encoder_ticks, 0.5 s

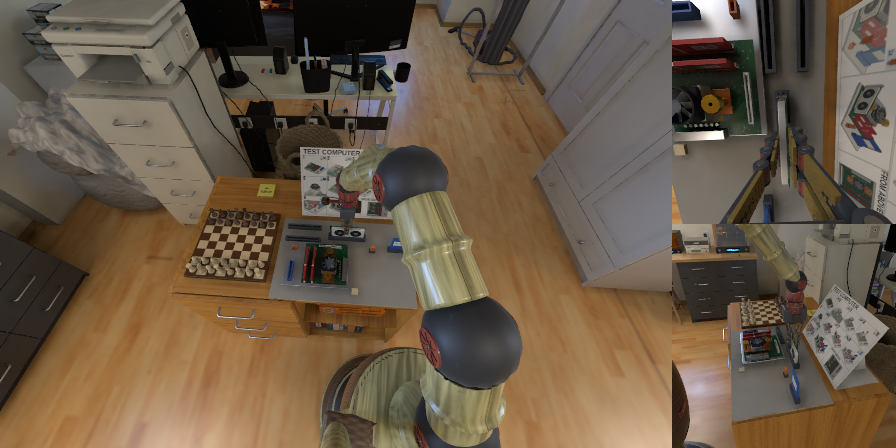R joints -25 31 34 76 0 39 108, 601 268 87, 0 0 -100, 99 12 0, 12. Torso joints 226. Camera 49 209 964, 54 10 -84, 18 -98 0
1763,2401,2434,2918,2048,2486,3281,12,226

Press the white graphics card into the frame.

1762,2370,2423,2931,2046,2514,3201,0,226
